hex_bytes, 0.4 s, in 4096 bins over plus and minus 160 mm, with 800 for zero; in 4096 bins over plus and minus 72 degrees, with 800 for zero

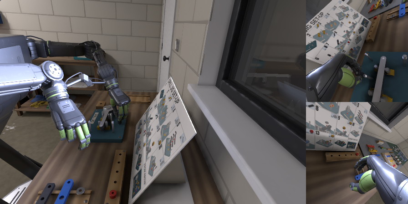R -221 354 434, 0 100 0, 75 0 -66, 47, tips 15 16 124, 24 78 125, 6 78 126, -10 40 66, -22 39 59. L -138 415 691, 3 100 -2, -74 3 67, 11, tips 15 -32 124, 24 -58 125, 6 -58 125, -10 -43 56, -22 -41 51. Base. Camera 478, 2 43 90, 100 -6 0

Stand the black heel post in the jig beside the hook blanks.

80080080080080080082B80080080080080080080080080080080080080080080080B802865800800800FFF800800800800800800800800800800800800800800800800800800
